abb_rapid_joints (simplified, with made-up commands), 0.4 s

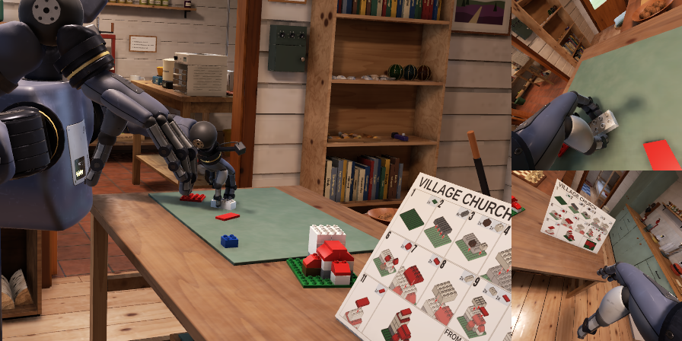R joints 101 105 -56 112 -81 96 -170, 330 -500 1108, 0 0 -100, 100 0 0, 96, tips 15 -12 123, 21 106 124, 4 106 125, -13 107 122, -28 104 102. L joints 115 104 -124 119 43 -82 88, 372 568 829, 0 0 -100, -40 -92 0, 36, tips 15 -20 125, 24 -71 125, 6 -72 125, -10 -40 66, -22 -39 60. Torso joints 594. Base. Camera 485 -1348 1295, -1 98 -19, 100 2 5
T_ROB_R: MoveAbsJ [101.3,104.7,-56.2,112.2,-80.8,95.7,-170.2], v10, fine, tool0;
T_ROB_R: g_MoveTo 96.0;
T_ROB_R: Set_thumb [15.0,-12.1,123.1];
T_ROB_R: Set_index [21.1,105.7,124.2];
T_ROB_R: Set_middle [4.0,106.3,125.3];
T_ROB_R: Set_ring [-12.5,106.7,121.6];
T_ROB_R: Set_little [-28.1,104.4,102.2];
T_ROB_L: MoveAbsJ [115.0,104.0,-123.9,118.7,43.1,-81.8,87.9], v10, fine, tool0;
T_ROB_L: g_MoveTo 36.3;
T_ROB_L: Set_thumb [15.3,-20.2,124.5];
T_ROB_L: Set_index [23.6,-71.5,125.5];
T_ROB_L: Set_middle [6.4,-71.6,125.5];
T_ROB_L: Set_ring [-9.6,-40.1,66.3];
T_ROB_L: Set_little [-21.6,-39.4,60.0];
Set_torso [593.7];
Set_base [0.0,0.0,0.0];

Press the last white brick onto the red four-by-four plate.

T_ROB_L: MoveAbsJ [115.1,104.0,-123.9,118.7,43.1,-81.9,87.8], v10, fine, tool0;
T_ROB_L: g_MoveTo 13.9;
T_ROB_L: Set_thumb [15.4,-29.7,122.7];
T_ROB_L: Set_index [23.1,-61.5,124.6];
T_ROB_L: Set_middle [6.4,-61.1,124.2];
T_ROB_L: Set_ring [-9.7,-40.1,65.7];
T_ROB_L: Set_little [-21.3,-39.7,59.2];
Set_base [0.1,0.0,0.0];
